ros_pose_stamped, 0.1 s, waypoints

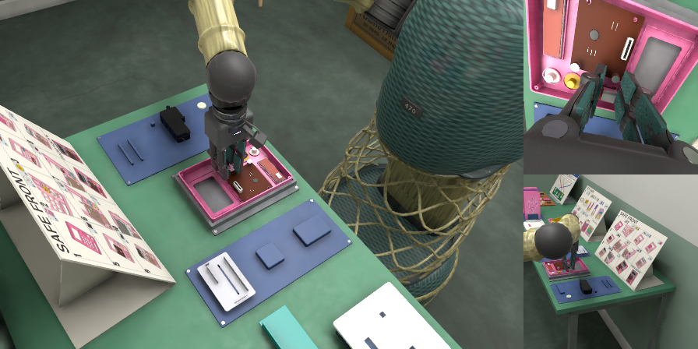R 642 -116 42, 0 0 -100, 100 -2 0, 24. Camera 1017 394 799, -43 -46 -78, -79 60 8
pose: {position: {x: 0.6417, y: -0.1156, z: 0.0420}, orientation: {x: 0.715, y: 0.699, z: 0.000, w: 0.002}}
gripper: {position: 0.0238}

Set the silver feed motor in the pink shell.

pose: {position: {x: 0.6415, y: -0.1155, z: 0.0420}, orientation: {x: 0.715, y: 0.699, z: 0.003, w: 0.000}}
gripper: {position: 0.0340}
